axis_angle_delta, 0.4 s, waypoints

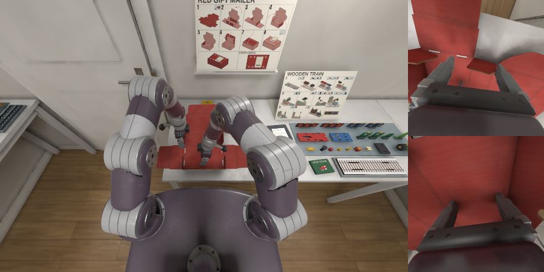R 385 8 17, 0 20 -98, -100 -1 0, 88. L 468 121 69, -1 0 -100, 100 1 -1, 94. Base. Head 0 57. Camera 9 0 811, 54 0 -84, 0 -100 0

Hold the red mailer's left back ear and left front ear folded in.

right position: 0.0 0.0 -1.1; rotation: 0.33 0.93 0.15 0.4; gripper: 8.8
left position: -3.5 0.0 2.0; rotation: -0.01 1.00 0.00 7.1; gripper: 9.4
base: 0.0 0.0 0.0
